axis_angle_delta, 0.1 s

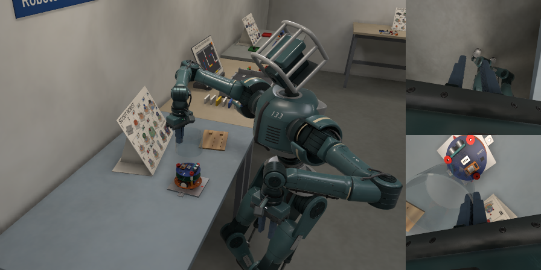R 410 -190 1060, 0 -1 -100, 93 38 0, 2. L 357 380 1023, 0 0 -100, 30 -95 0, 27. Base. Camera 932 1062 1819, -40 -79 -48, -90 43 4

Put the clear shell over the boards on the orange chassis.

right position: 1.7 4.4 2.2; rotation: 0.00 0.00 1.00 4.5; gripper: 0.0
left position: 0.0 0.0 0.0; rotation: -0.99 -0.13 -0.01 0.1
base: 0.0 0.0 0.0
